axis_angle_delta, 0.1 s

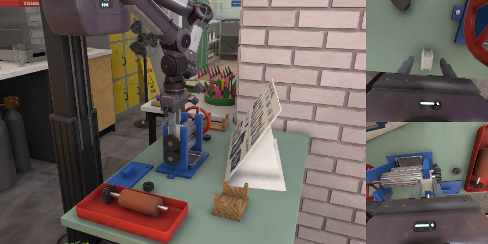R 415 -64 165, 0 0 -100, 9 -100 0, 26. L 285 166 41, 0 0 -100, 9 -100 0, 70. Base. Camera 908 -932 552, -44 83 -35, 88 47 0

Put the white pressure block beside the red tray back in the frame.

right position: 0.0 0.1 -0.1; gripper: 4.3
left position: 0.1 0.1 0.1; rotation: -0.06 0.13 0.99 0.4; gripper: 3.0
base: 0.0 0.0 0.0
